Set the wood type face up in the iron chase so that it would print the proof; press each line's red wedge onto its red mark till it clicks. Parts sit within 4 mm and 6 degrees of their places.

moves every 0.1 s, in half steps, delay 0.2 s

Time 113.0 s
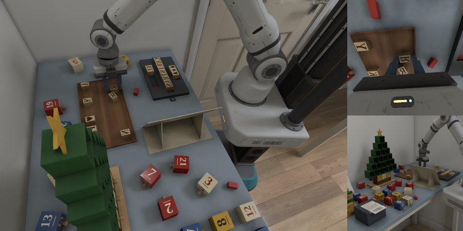C553 R452645392500600500594500534039e523526394

hold
hold
hold
R500498500
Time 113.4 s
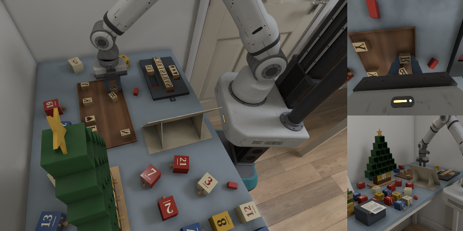C553 R452645392500600500594500534029e523526394

R500492500
R500482500
R502464500
R504450502
R517444513
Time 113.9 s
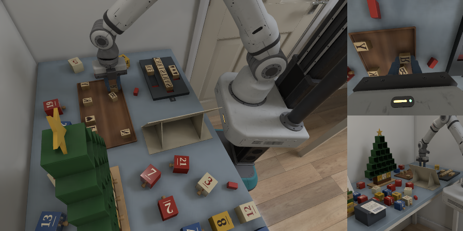C553 R452643392500600500594500534029e524524394

R537448526
R564464544500502500500
R585480559
R600496570500502498500
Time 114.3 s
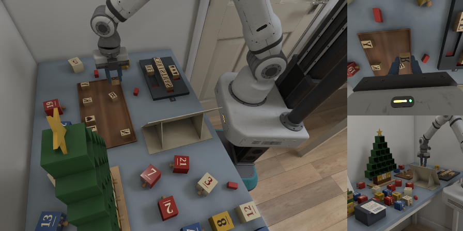C553 R457633395500600500594500534029e533517397

R604508572500502498500
R598520568
R587526559
R562524544
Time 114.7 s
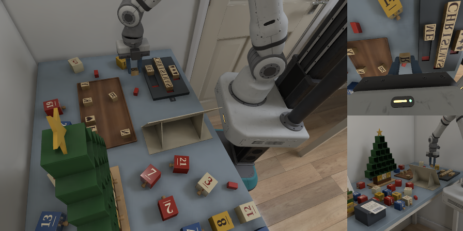C553 R477632409500600500595500532029e546510402

R538516528
R519508513500502500500
R508502504500502500500
hold
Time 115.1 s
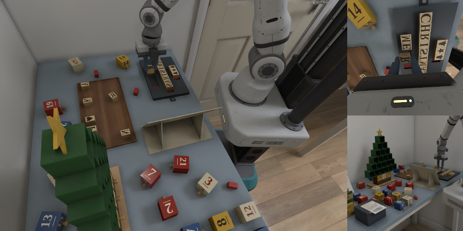C553 R488637417500600500595500532029e549508405

hold
hold
hold
R498512500
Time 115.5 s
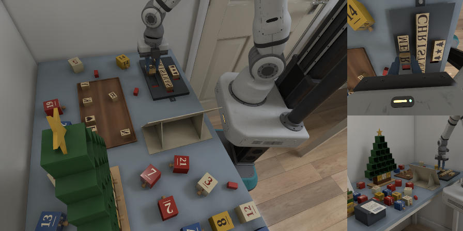C553 R489637417500600500595500532029e549508405

R498522500
R500528500
R500524500
R500520500
R500518500
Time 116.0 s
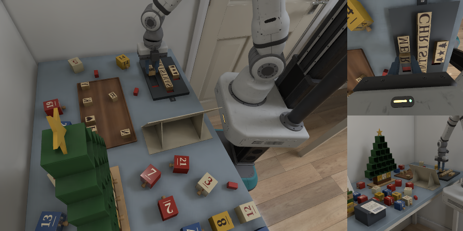C553 R488641417500600500595500532029e545510406

R500514502
R500508506
R498504506
hold
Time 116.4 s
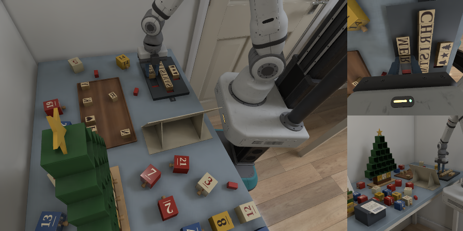C553 R488644417500600500595500532029e543512407

hold
hold
R500500500500500500510
R500500500500500500507
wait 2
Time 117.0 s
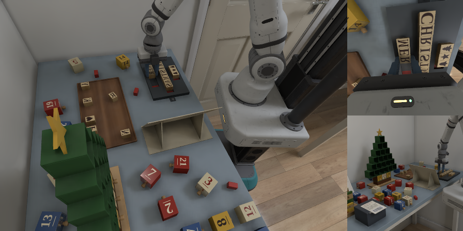C553 R488645417500600500595500531029e543512407

R500496500
R500488500
R496474498500502500500
R492460494500508500500
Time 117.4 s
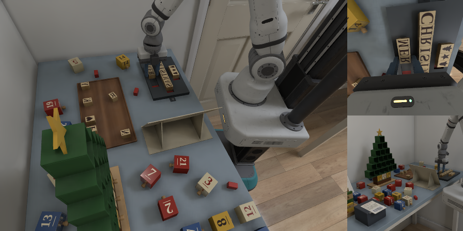C553 R488644418500600500595500532036e543511407

R479454479500522500500
R460458460500542500500
R437470436500562500500
R420484419500580500500
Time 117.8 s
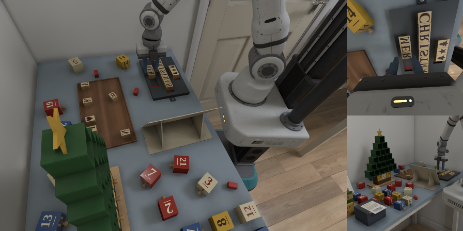C553 R485637415500600500598500522036e547509404

R411498409500592500503
R407508407500596500500
R413516409500588500500
R421522417500574500500
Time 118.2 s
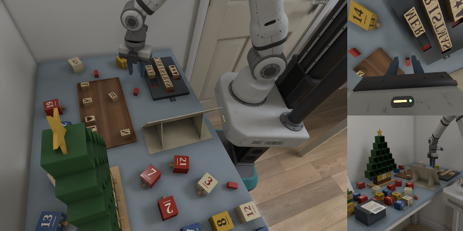C553 R469634399500600500594500466036e537515396

R438524434498554502500
R456520455498534502500
R477512477498516502500
R490504491
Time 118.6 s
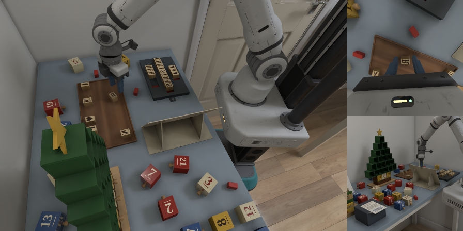C553 R455638383500600500569500427039e527523390

hold
R500500500500500500500
R500500500
hold
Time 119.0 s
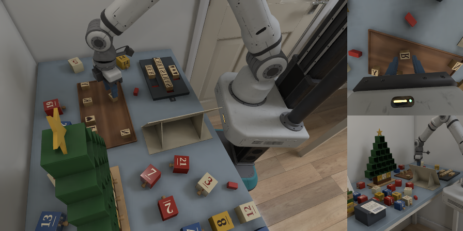C553 R453639381500600500566500424039e526524389

R500500500
R502510500
R500522500
R500528500
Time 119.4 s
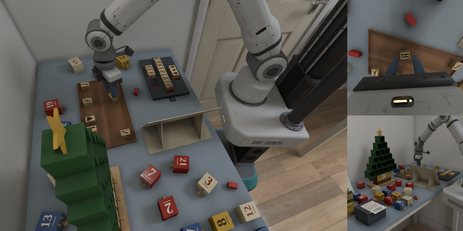C553 R452640381500600500565500424039e525524389

R500526500
R502518500
R500510500500500500461
hold
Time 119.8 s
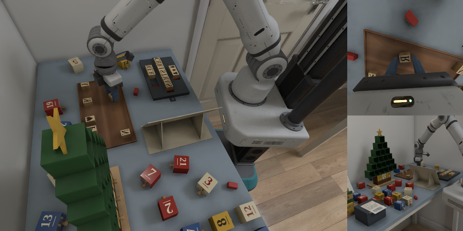C553 R453645381500600500565500424039e523526389

hold
hold
hold
hold
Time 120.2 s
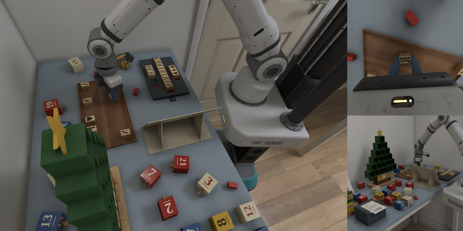C553 R452645381500600500565500424029e523526389

R500498500
R500490500
R500480500
R502462502
R506448504500496500500
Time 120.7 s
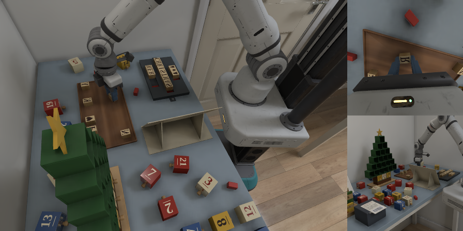C553 R452644381500600500565500424029e523526389

R521444517500480500500
R540450532500460500500
R569464556500434500500
R590480571500414500500
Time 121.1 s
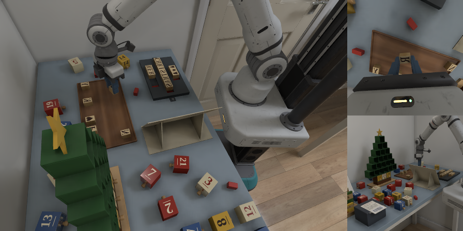C553 R456633385500600500575500434029e531519391

R604496582500402498500
R603508584502400498500
R598520580502408500500
R588526571500424500500
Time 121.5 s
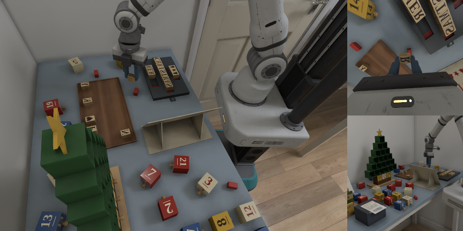C553 R475632400500600500600500491029e544510398

R565524552500450498500
R540518534502472498500
R519508515502488500500
hold
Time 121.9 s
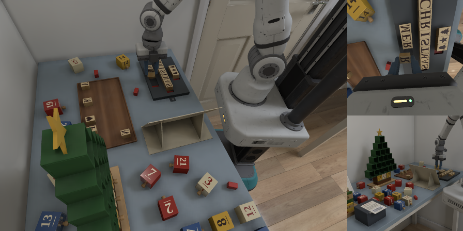C553 R489636411500600500595500530029e550508403

R500500500
hold
hold
hold
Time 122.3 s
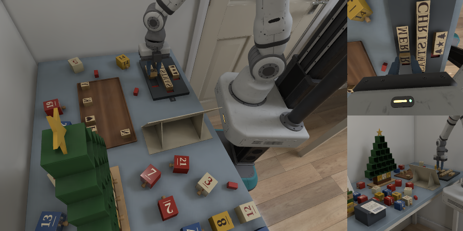C553 R490637412500600500595500532029e550508403

R500510500
R502522500
R502528500
R500524500
R500520500
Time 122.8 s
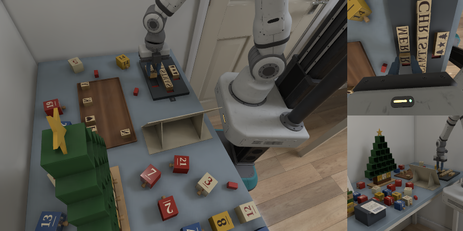C553 R490640412500600500595500531029e548509403

R500518500
R500514504
R498510506
hold
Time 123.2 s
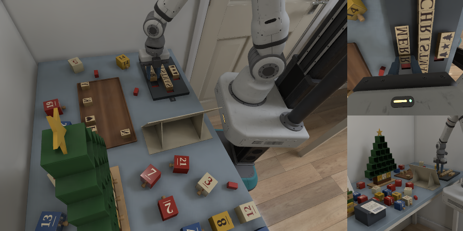C553 R490644412500600500595500531029e545511404

R500500502
hold
hold
hold
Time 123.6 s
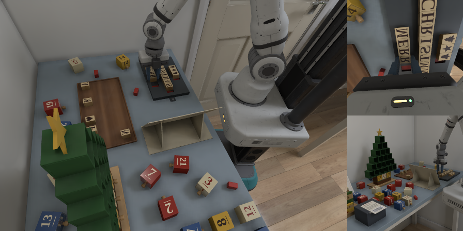C553 R490645412500600500595500532029e544511404

R500500502500500500510
R500500502500500500507
hold
hold
R500494498
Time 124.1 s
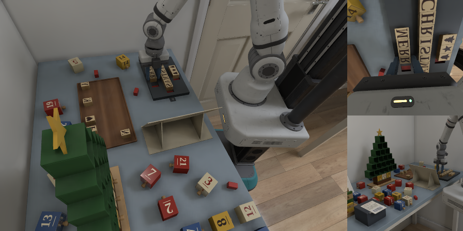C553 R490645413500600500595500532036e544511404

R500486498
R496472498
R488458497
R464454492
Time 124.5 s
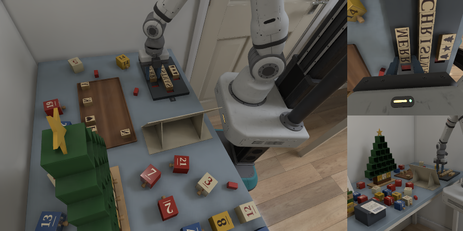C553 R490643412500600500595500532036e546510404

R435460482
R405474475
R384488467500498500500
R370496465500498500503
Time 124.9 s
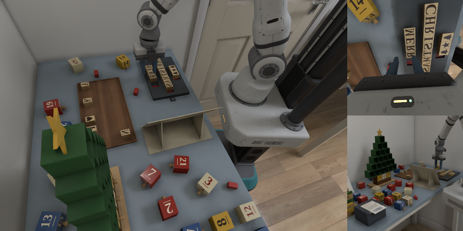C553 R481635410500600500595500532036e544511402

R366500462500498500500
R366504462
R368508465
R372514465
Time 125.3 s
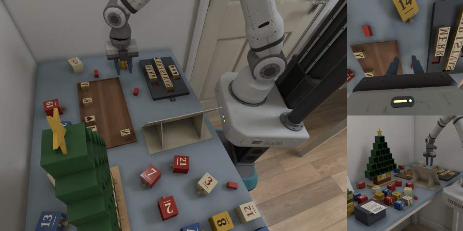C553 R455633403501600500594499533039e527522399

R382522467500498502500
R405526475
R435522482
R464514492
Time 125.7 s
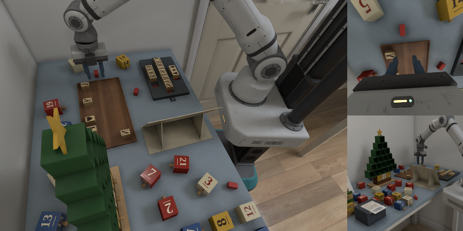C553 R430637396501600500594499534039e511538396

R486504497
hold
hold
hold
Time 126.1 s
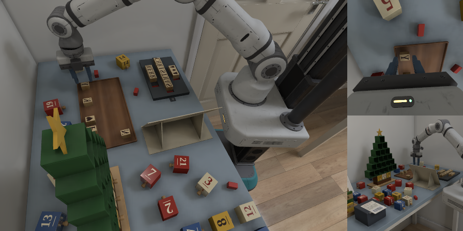C553 R424639394500600500594499534039e508543395

R500512500
R500522498
R502528498
R502524500
